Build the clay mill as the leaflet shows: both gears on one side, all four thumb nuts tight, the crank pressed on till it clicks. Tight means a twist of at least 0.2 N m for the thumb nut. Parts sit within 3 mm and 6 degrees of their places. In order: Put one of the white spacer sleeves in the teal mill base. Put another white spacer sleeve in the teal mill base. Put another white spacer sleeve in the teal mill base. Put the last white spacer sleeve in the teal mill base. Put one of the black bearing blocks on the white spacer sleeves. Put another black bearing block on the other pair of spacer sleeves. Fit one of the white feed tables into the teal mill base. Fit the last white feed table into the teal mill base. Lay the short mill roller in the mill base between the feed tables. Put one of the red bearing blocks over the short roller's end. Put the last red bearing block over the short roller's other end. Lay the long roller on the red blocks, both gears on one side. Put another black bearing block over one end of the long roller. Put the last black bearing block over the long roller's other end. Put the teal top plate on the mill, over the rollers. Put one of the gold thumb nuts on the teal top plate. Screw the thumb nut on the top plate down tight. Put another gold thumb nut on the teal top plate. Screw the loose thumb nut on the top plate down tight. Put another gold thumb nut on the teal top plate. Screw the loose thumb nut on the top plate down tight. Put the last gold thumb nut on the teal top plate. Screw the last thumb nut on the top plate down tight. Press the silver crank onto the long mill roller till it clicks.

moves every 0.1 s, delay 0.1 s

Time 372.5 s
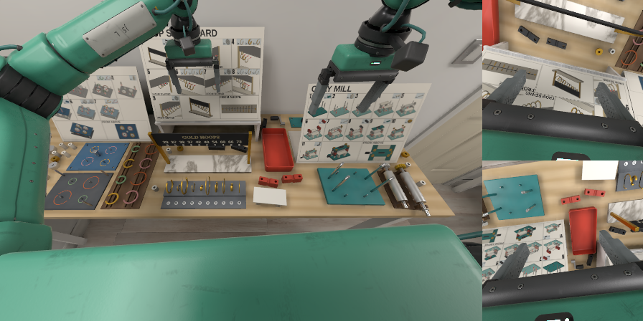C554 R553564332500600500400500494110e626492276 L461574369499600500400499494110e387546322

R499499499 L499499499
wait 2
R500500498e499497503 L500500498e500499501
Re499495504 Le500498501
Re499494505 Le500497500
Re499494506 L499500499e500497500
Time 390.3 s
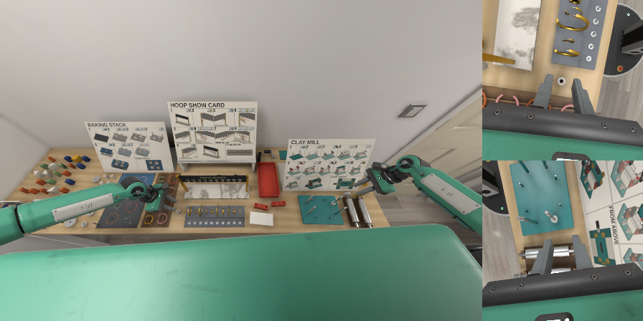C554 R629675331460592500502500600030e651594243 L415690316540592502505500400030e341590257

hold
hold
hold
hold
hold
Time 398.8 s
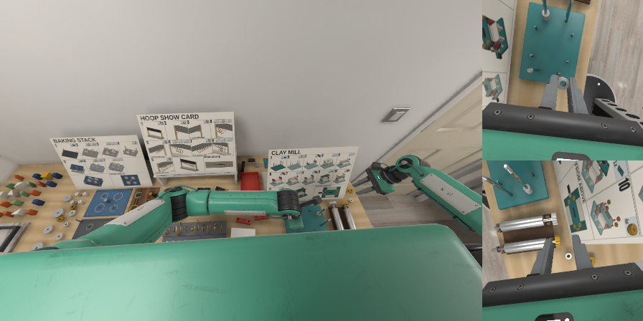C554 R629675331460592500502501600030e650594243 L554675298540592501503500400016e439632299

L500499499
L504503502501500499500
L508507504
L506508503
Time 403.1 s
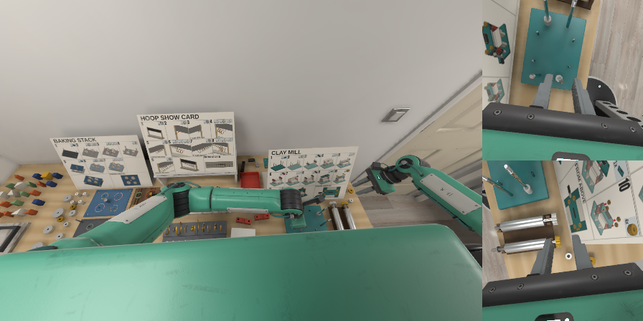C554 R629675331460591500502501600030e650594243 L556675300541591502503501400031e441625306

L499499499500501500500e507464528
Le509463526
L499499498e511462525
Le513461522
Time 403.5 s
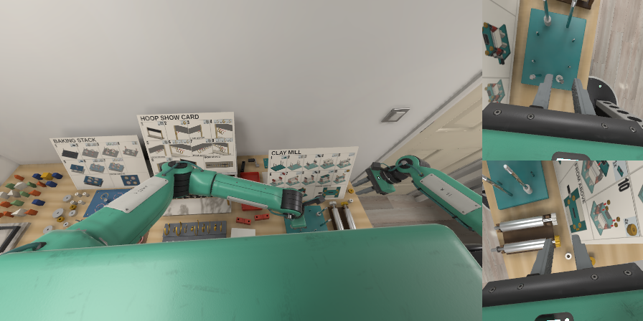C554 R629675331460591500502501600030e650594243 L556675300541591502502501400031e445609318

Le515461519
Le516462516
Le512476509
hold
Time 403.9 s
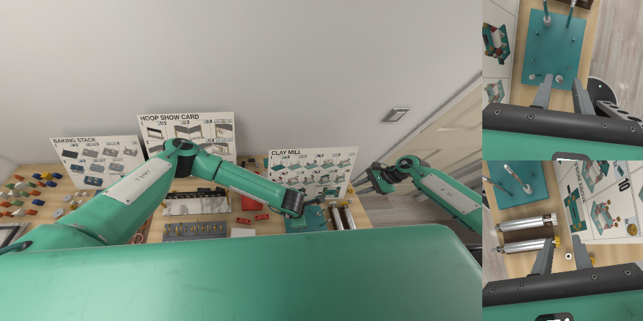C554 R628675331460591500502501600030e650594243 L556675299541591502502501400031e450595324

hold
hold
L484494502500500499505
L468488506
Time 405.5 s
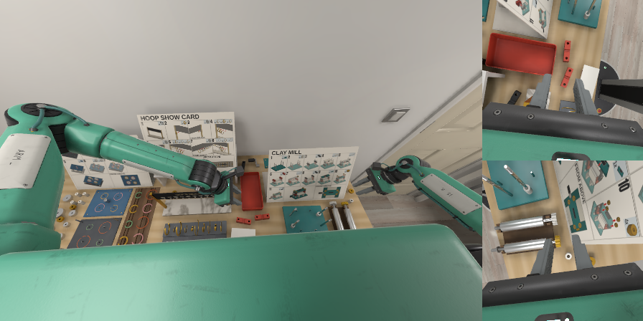C554 R629675331460591500502501600030e650594243 L487651314549587503505500400036e373562314

L438496513500499498500e447485455
L438498513e450498449
L437500513500499499500e455503446
L437500513501499498500e463499448
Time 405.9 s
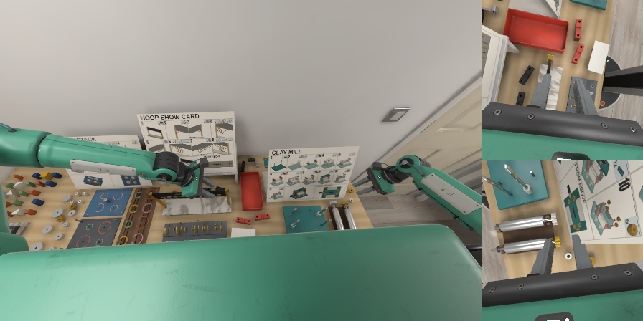C554 R629675331460591500502501600030e650594243 L461649320551586503506500400036e352559292

L437500512
L438499513500500498500
L438500513500500498500
L438500513500499498500
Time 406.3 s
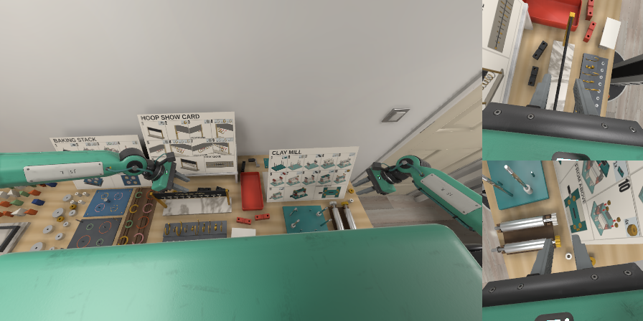C554 R629675331460591500502500600030e650594243 L435649326554584504507500400036e340559271

L438500512
L438500513501499499500e492500474
L438502513501500498500e494499479
L440506512500500498500e497502488
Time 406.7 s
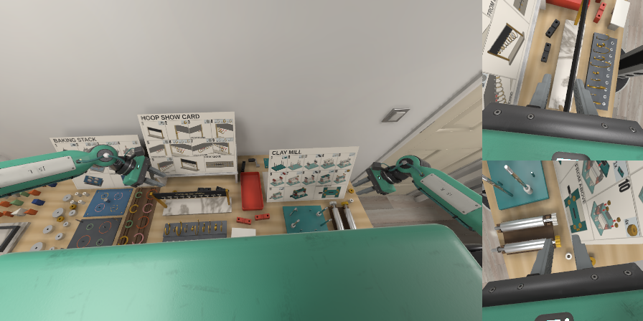C554 R629675331460592500502500600030e651594243 L405650332557582505508500400036e336560258

L448521510500499498500e500508498
L458537508500499498500e503512509
L474551505501499498500e507517522
L489558503501499499500e510523527
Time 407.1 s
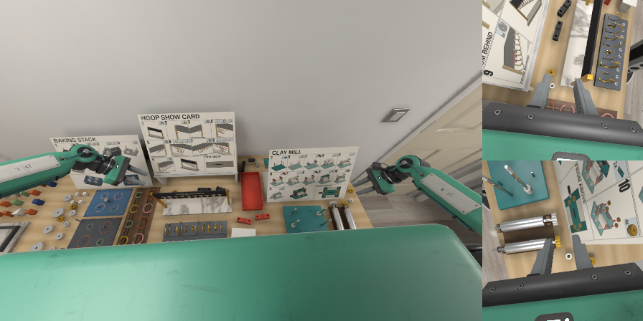C554 R629675331460592500502500600030e651594243 L387664336560580506510500400036e337564261

L500560501500499499500
L506555501
L510545504
L513532507501500500500
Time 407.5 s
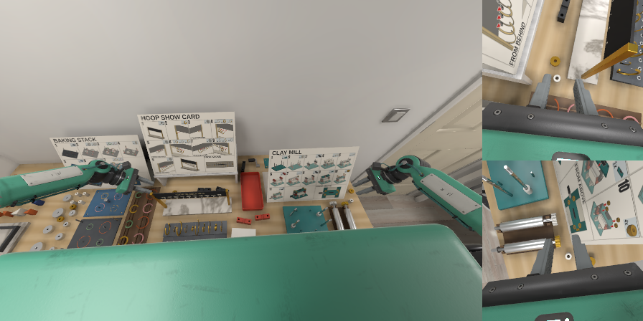C554 R629675331460592500502501600030e651594243 L388685337561579506510499401036e342577271

L509517505
hold
hold
hold
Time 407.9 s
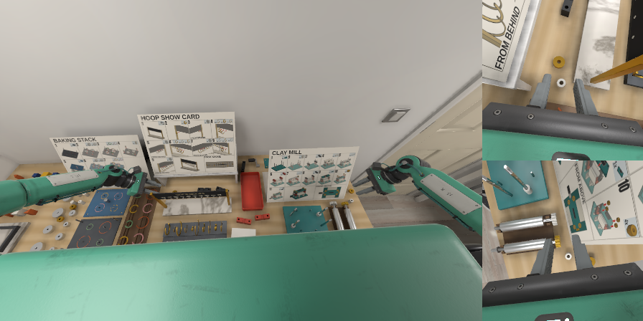C554 R629675331460592500502501600030e651594243 L391691339561579506510500401036e344580273

L502501499500491500493
L505505499500483500500
L505511497500482500500
L504516498501484500500
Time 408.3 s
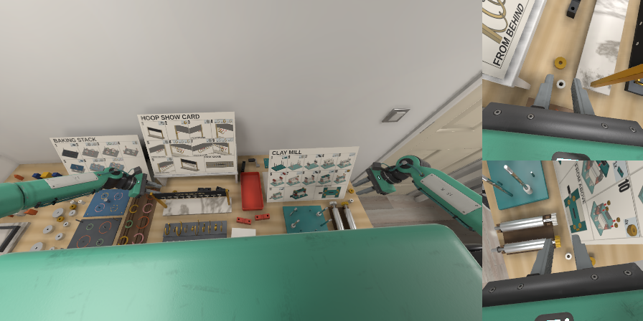C554 R629675331460592500502501600030e651594243 L392693339560579515525500403029e343581271

L503522498501490500500e505513503
L501525499
L500526500
L500524499
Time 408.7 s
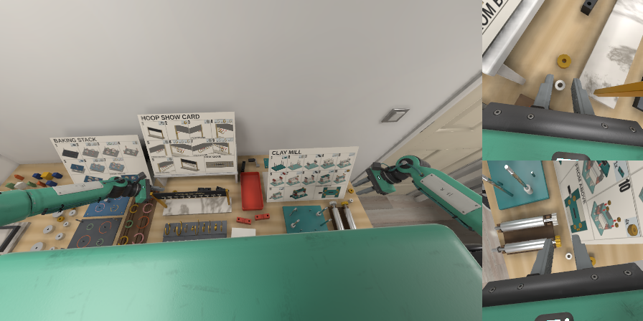C554 R629675331460592500502501600030e650594243 L393703339557579523536500407029e346588272

L500515498
L500506499
L499501499
hold
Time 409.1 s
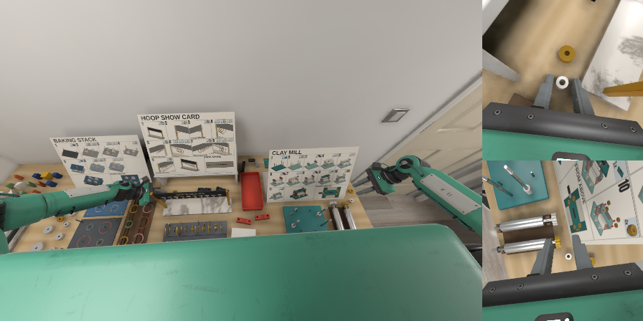C554 R629675331460592500502500600030e651594243 L393709339557579523536500407029e347591272

L499499499500500500471
hold
hold
hold
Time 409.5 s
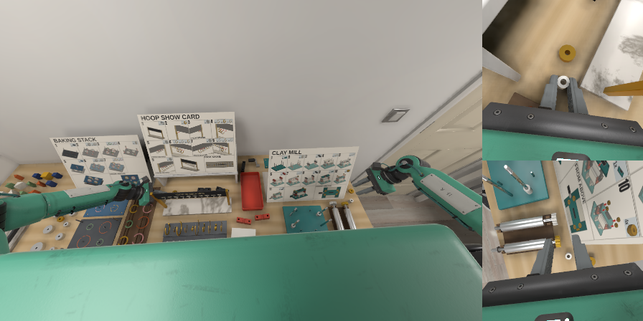C554 R629675331460592500502501600030e651594243 L393709339557579523536500407016e347591272

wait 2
L500485499
L500469500
L500459499
L500454499499502500500
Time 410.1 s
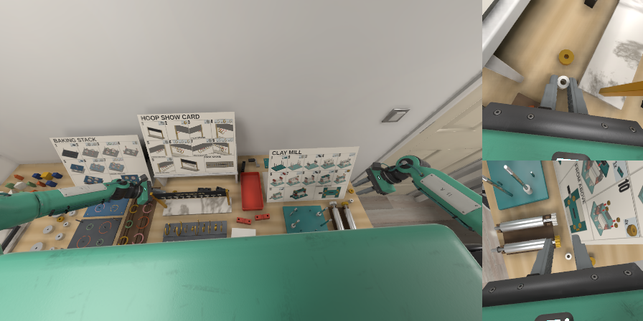C554 R629675331460592500502501600030e651594243 L393700339557579523537501407016e344583270

L500447499499503500500e488464492
L500442500500504500500e488462488
L501439499500505500500e489465484
L502439498499506499500e491470483
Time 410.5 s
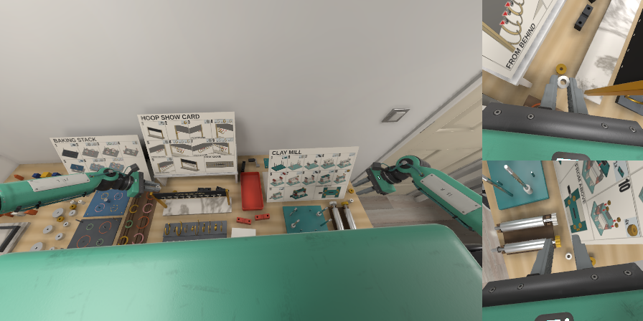C554 R629675331460591500502501600030e651594243 L393678339558579521533501406016e338567264

L509441497499506499500e493475484
L519445495500507499500e495482486
L536459493500507500500
L550474492500506500500
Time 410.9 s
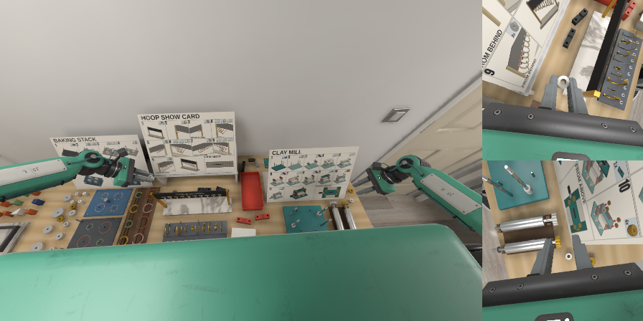C554 R629675331460592500502501600030e651594243 L399654338559579515524500403016e336559259

L558487491500506500500
L560495490500506499500e509504527
L561499489500506499500e511504532
L560499489500505499500e516501539
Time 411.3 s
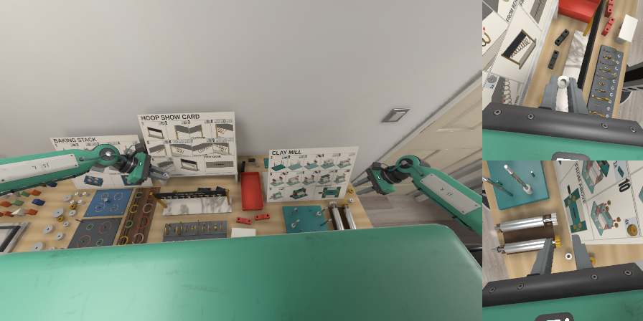C554 R629675331460592500502501600030e650594243 L423650334560579509515500401016e339559269

L560499489500505499500e521498545
L560499488500505500500e524501545
L561499488500505500500e527508544
L561499489500505499500e531505546
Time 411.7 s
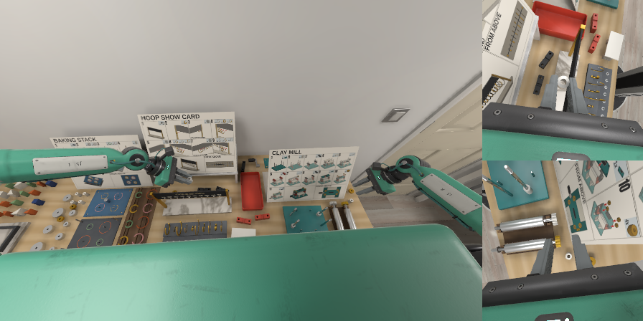C554 R629675331460592500502501600030e650594243 L449650330561579505508500400016e349560288

L560500489500505499500e536504547
L559499489500505500500e541502547
L559501488500505500500e546506545
L559504489500505500500e547510541
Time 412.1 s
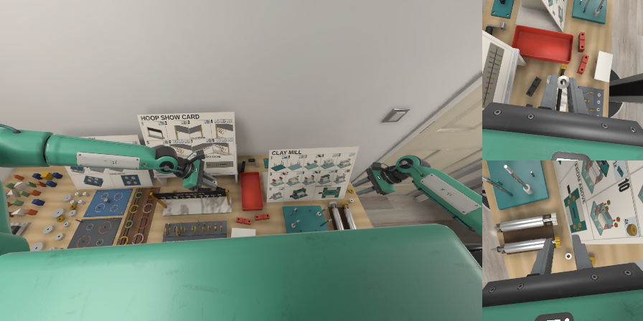C554 R629675331460591500502501600030e650594243 L478650325561579499499499400016e366561308

L559507489500505499500e549517536
L557512488500505499500e549522531
L556516489501505499500e552525527
L555519489501505500500e554526523
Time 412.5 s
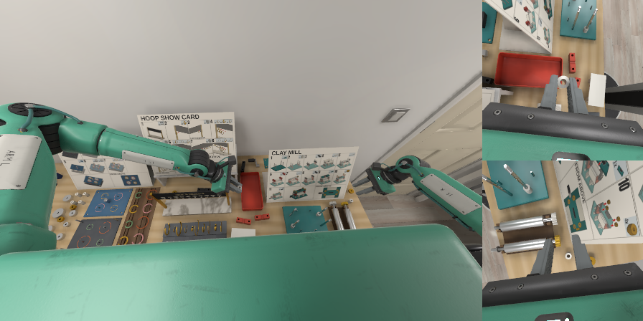C554 R629675331460592500502501600030e650594243 L500654322561579495493499400016e387569321

L555520490500505500500e555525519
L555521489500505500500e556525515
L554521490500505499500e556526510
L554521490501505499500e557522507
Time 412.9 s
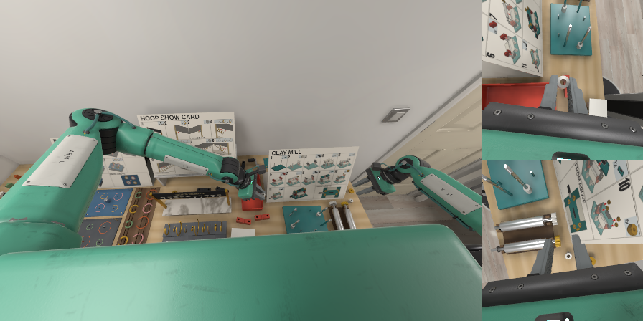C554 R629675331460592500502501600030e650594242 L524663318560579490485499401016e410580328

L553520490501504500500
L551519490501504500500
L542516492500504500500
L530512495
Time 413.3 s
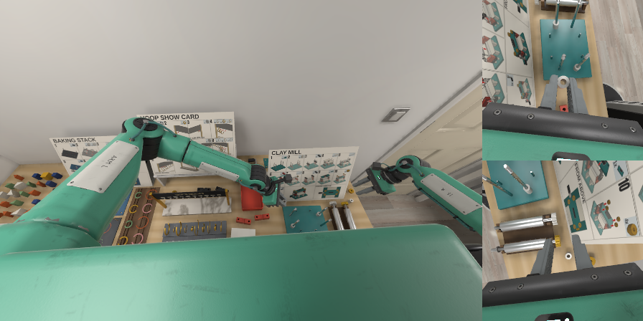C554 R629675331460591500502501600030e650593243 L548673314559579485477499403016e432588328

L514505498
L503501498
hold
hold
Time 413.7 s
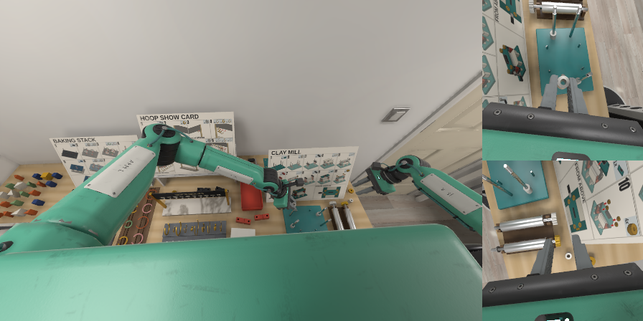C554 R629675331460592500502501600030e650593243 L552675314559579485477499403016e436590327

L498499499500501500500
hold
L503502498501500499500
L511506495
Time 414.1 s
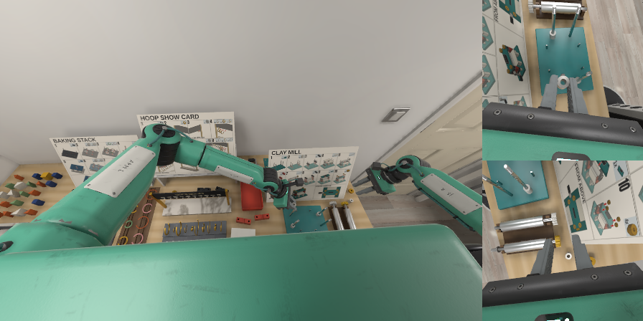C554 R629675331460591500502501600030e650593243 L553675314560579485476500403016e437590327

L512508493501501499500
L507507496
L501506498
L498505499
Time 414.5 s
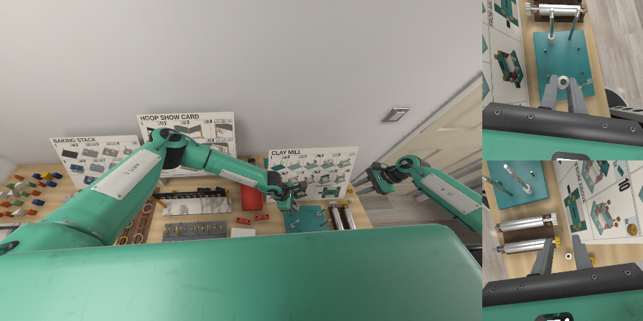C554 R628675331460591500502500600030e650593243 L556678312560579485475501403016e440594326

L498504499
hold
hold
hold
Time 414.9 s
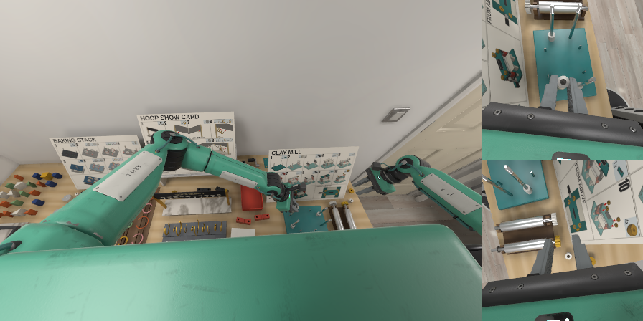C554 R629675331460591500502501600030e650593243 L556680312560578485475501403016e441594326

L499512499e505506497
L499526499e507516492
L499534499e508522489
L499534499e508523488
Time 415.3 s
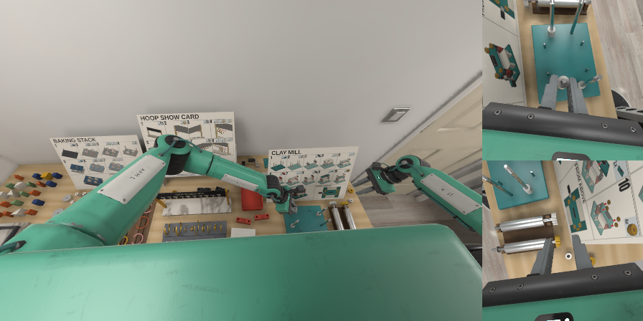C554 R629675331460591500502501600030e650593243 L556691312560578485475500403016e443600323

L499535499e508523487
L499534500501499499500
L499526500
L499517500
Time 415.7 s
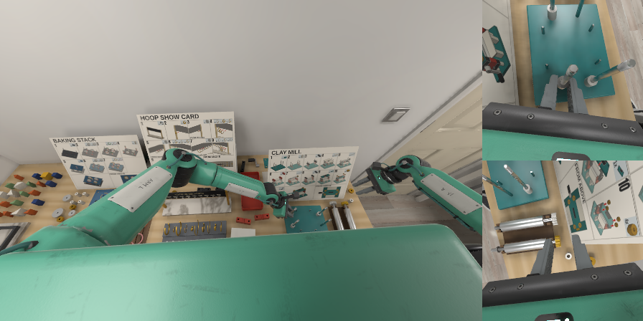C554 R629675331460591500502500600030e650593243 L556703312561578486476501403016e445609318

L499508500
L499502500500500500515
L499499500500500500514
hold
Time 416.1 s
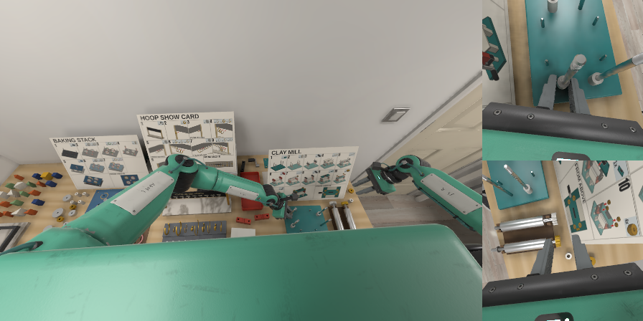C554 R629675331460591500502501600030e650593243 L556705313561578485476501403030e445611316

hold
L499496498
L499483498
L499468498
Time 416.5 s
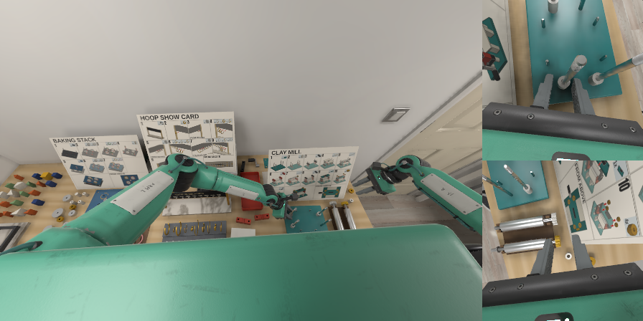C554 R629675331460591500502500600030e650593243 L556703313561578485476501403030e445609318

L499457498
L498452498
L495450499e491465517
L489453501e487467515
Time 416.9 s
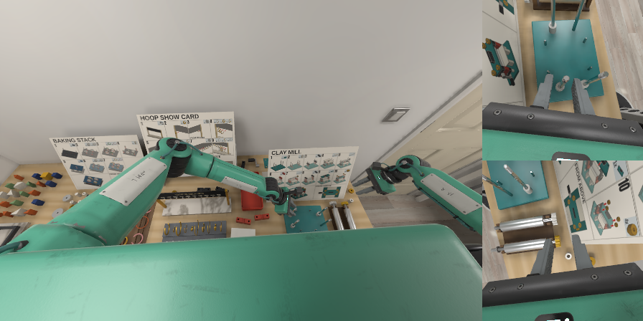C554 R629675331460591500502501600030e650593243 L555684313561578486476501403030e441596325

L471467507
L453483513
L443494516
L443499516
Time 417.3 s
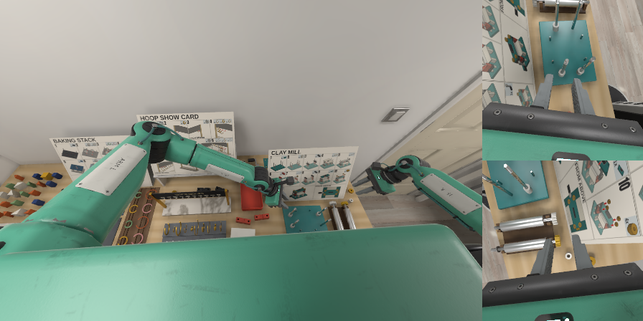C554 R628675331460591500502501600030e650594243 L539675318561578486476501403030e424587328

L453500513e462490498
L466500509e473493497
L483499504e486498498
L494500501500500501500e496501499
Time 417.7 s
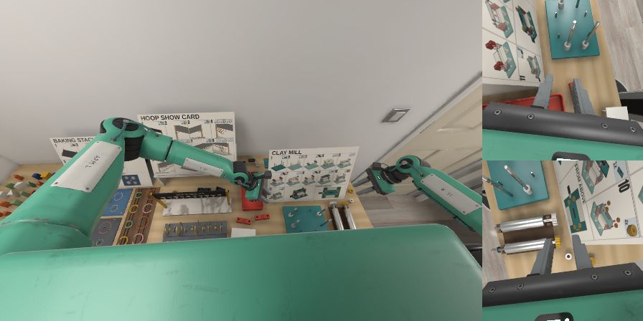C554 R629675331460591500502500600030e650594243 L524675322561578486476501403030e411584327

hold
L499499499
hold
hold
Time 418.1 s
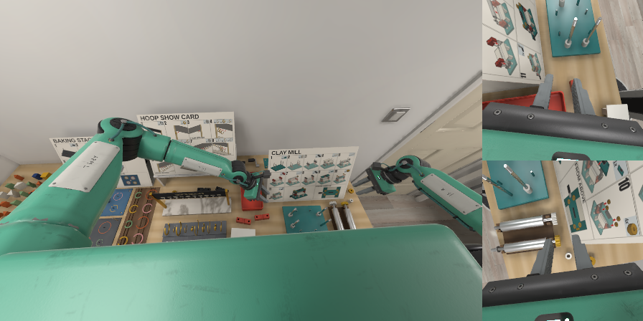C554 R629675331460591500502501600030e650594243 L524675322560578486476501403030e411584327

hold
L498499498
hold
hold
hold
